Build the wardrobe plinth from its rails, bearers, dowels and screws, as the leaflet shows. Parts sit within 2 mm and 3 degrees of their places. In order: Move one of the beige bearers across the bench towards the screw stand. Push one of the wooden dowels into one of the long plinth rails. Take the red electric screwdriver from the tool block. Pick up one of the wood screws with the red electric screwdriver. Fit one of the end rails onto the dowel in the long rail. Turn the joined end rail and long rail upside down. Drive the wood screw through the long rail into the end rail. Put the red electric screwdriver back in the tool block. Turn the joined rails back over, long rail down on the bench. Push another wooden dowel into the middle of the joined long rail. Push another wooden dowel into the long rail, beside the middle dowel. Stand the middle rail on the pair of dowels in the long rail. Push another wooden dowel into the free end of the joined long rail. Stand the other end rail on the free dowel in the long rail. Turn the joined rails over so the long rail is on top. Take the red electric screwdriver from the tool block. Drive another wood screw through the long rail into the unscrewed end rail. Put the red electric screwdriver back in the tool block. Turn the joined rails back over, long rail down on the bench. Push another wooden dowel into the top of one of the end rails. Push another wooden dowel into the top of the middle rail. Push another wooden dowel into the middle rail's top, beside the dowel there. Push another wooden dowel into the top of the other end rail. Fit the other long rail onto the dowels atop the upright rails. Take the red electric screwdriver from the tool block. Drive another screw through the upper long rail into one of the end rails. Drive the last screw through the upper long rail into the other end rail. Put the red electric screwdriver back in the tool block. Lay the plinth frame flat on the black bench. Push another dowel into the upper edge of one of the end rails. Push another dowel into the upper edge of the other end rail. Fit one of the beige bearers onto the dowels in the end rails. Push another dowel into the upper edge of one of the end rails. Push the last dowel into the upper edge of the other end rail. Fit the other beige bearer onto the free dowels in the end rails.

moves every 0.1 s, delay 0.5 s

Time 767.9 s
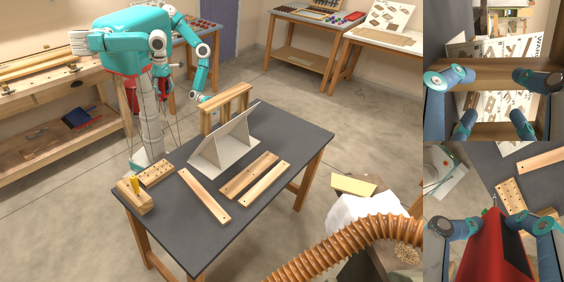C541 R445649511498600501454500411035t500477622i525500622m500525623r476500622e374598509 L510737606568500427551429547055t500534623i534500623m500465623r465500623e487673676

Ri457502464r543502464 B502500529
R500497502i457502464r543502464 B503501537
Ri457502464r543502464 L500498502 B504503543
Ri457502464r543502464 B505504550
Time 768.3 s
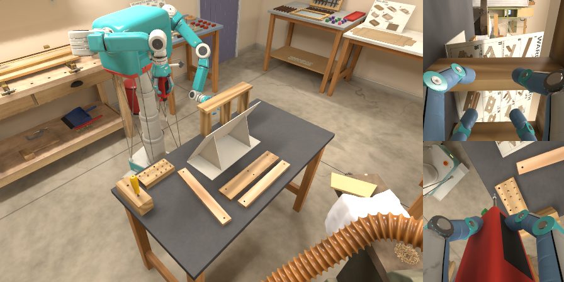C541 R446649511498600501455500411035t500477622i525500622m500525623r476500622e375598509 L510737606568500427551429548055t500534623i534500623m500465623r465500623e487673677

R501499500i457502464r543502464 B506505556
R501498501i457502464r543502464 B506507561
Ri457502464r543502464 L499499501 B507509563
Ri457502464r543502464 B508512565
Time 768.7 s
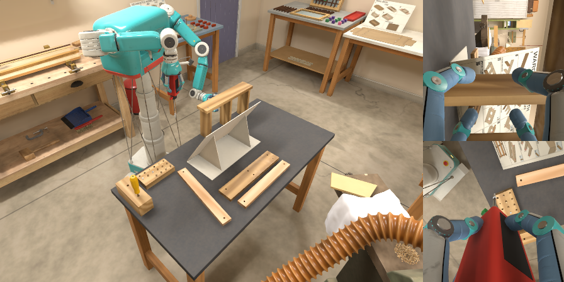C541 R458648515498600501463500407035t500477622i525500622m500525623r476500622e385598507 L513737616574500433547429552055t500534623i534500623m500465623r465500623e485673682

R500498501i457502464r543502464 B509514567
Ri457502464r543502464 L500499501500499500500 B509517569
Ri457502464r543503464 B510519569
Ri457503464r543503464 B510522567
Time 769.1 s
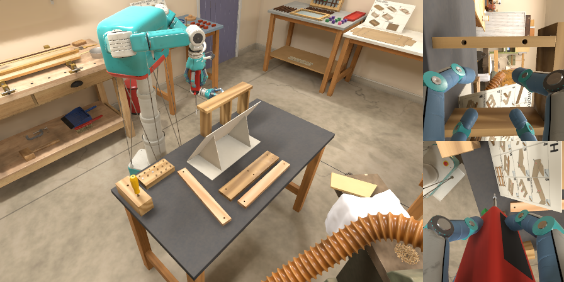C541 R487649530498600500484500401035t500477622i525500622m500525623r476500622e420598507 L520737641587500451534429561055t500534623i534500623m500465623r465500623e476673700

Ri457503464r543503464 L500499500 B510525561
Ri457503464r543503464 B510527557
Ri457503464r543503464 B509530553
Ri457503464r543503464 B508532549
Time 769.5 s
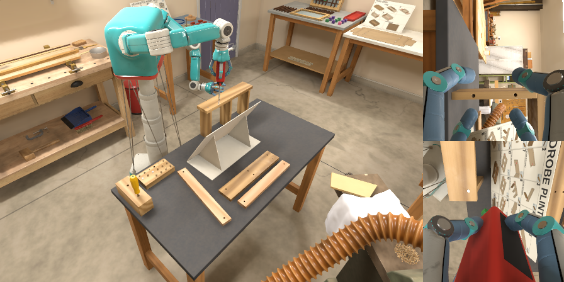C541 R516649554498600500509500400035t500477622i525500622m500525623r476500622e457598515 L520737669597500475518428568055t500534623i534500623m500465623r465500623e464673717

Ri457503464r543503464 B507535543
Rt500532478i457503464r543503464 B506537537
Ri457503464r543503464 B505539531
R498498499i457503464r543503464 B504541524
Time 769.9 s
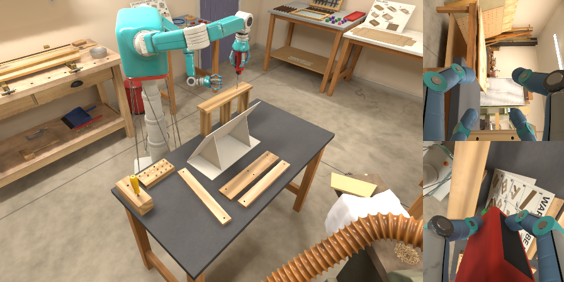C541 R537649580498600499529500404035t500477622i525500622m500525623r476500622e483598527 L516737693600500496503429570055t500534623i534500623m500465623r465500623e453673726

Ri457503464r543503464 B503543516
Ri457503464r543503464 B501545507
Ri457503464r543503464 L500498499500501500500 B500546499
Ri457503464r543503464 B498547496
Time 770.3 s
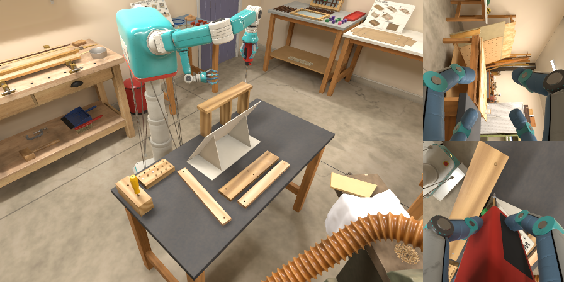C541 R551649606498600499547500412035t500477622i525500622m500525623r476500622e509598545 L509737714599500515490429569055t500534623i534500623m500465623r465500623e440673734

Ri457503464m501454462r543503464
Ri457503464r543503464
R498497499i457503464r543503464
Ri457503464r543503464
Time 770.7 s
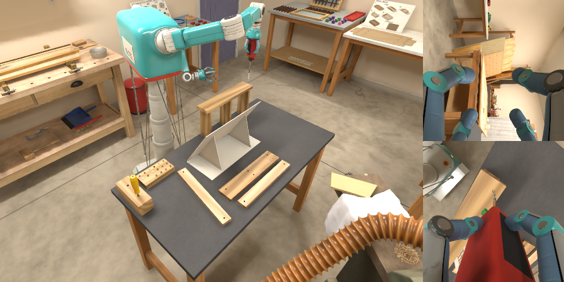C541 R557649620498600498555500416035t500477622i525500622m500525623r476500622e523598558 L505737724597500523484429568055t500534623i534500623m500465623r465500623e433673738

Ri457503464r543503464
Ri457503464r543503464
Ri457503464r543503464
Ri457503464m501454461r543503464
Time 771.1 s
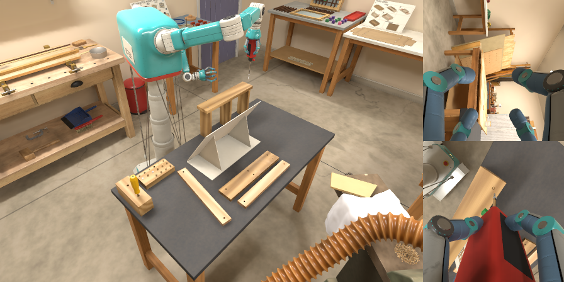C541 R556649617498600499553500415035t500477622i525500622m500525623r476500622e521598556 L506737722598500521485428568055t500534623i534500623m500465623r465500623e435673738

Ri457503464r543503464
Ri457503464r543503464
R497501499i457503464r543503464 B500500500
R494508501i457503464r543503464
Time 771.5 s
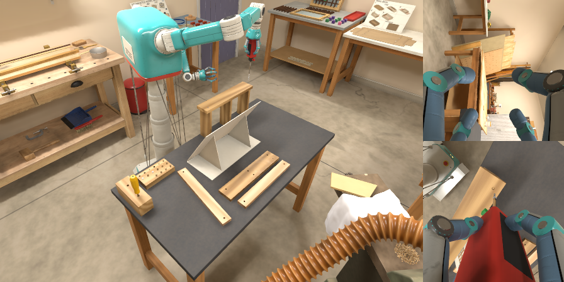C541 R556649618498600499553500415035t500477622i525500622m500525623r476500622e521598556 L507737722598500521485429568055t500534623i534500623m500465623r465500623e434673738

R495515500i457503464r543503464
R496519503i457503464r543503464 L498499500
R495513501i457503464r543503464
R497506498i457503464r543503464
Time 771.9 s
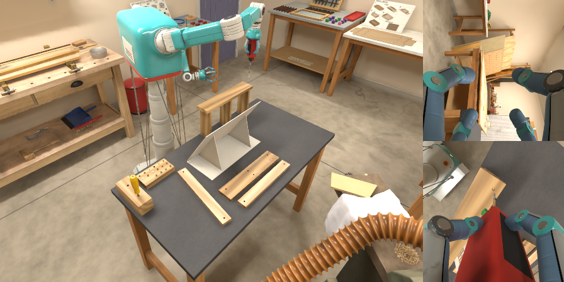C541 R556649617498600499553500415035t500477622i525500622m500525623r476500622e521598556 L507737722598500521486429569055t500534623i534500623m500465623r465500623e435673738

R500500497i457503464r543503464 L501499498
R500498500i457503464r543503464 L501499499
Ri457503464r543503464
R498498499i457503464r543503464
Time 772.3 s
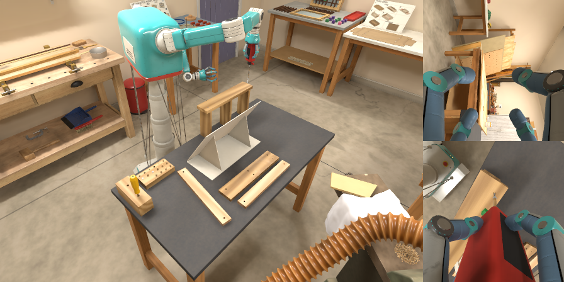C541 R555656619498600499554500416035t500477622i525500622m500525623r476500622e523600556 L507737723598501522485429568055t500534623i534500623m500465623r465500623e435673738

R499502496i457503464r543503464
R501506495i457503464r543503464
R500507497501500500500i457503464r543503464 L500499500
R499507499i457503464r543503464
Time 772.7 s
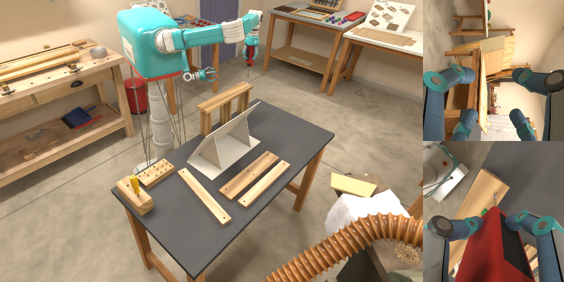C541 R554658619498600499554500416035t500477622i525500622m500525623r476500622e522601555 L506737722598501522485429568055t500534623i534500623m500465623r465500623e434673738

R499506500i457503464r543503464
R499508499i457503464r543503464
R499508497i456503464r543503464
Ri456503464r543503464
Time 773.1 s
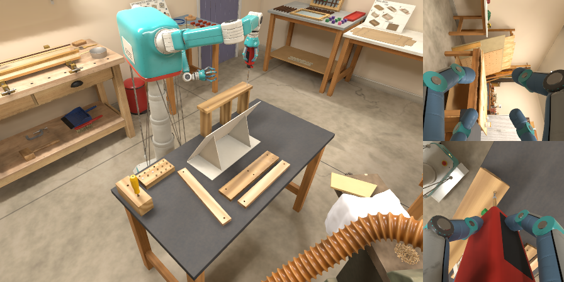C541 R555660618498600499554500416035t500477622i525500622m500525623r476500622e522602555 L506737722598500522485429568055t500534623i534500623m500465623r465500623e434673738

Rt500533477i457500465m500455463
hold
hold
hold
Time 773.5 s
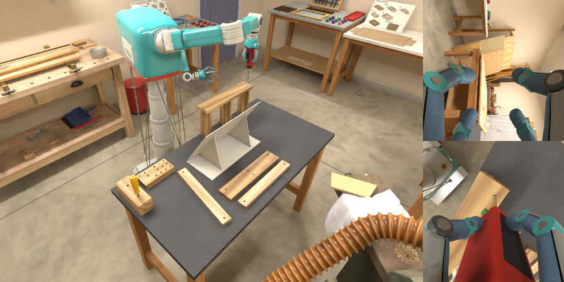C541 R555661618499600501554501416035t500477622i525500622m500525623r476500622e522602554 L506737722598500522485429568055t500534623i534500623m500465623r465500623e434673738

R499496500
hold
hold
R498497499
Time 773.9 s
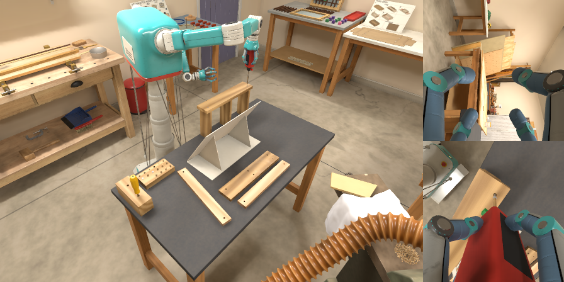C541 R555664618498600500554501416035t500477622i525500622m500525623r476500622e523603554 L506737722598500522485429568055t500534623i534500623m500465623r465500623e434673738

hold
R499498499
R499501500
R499504500
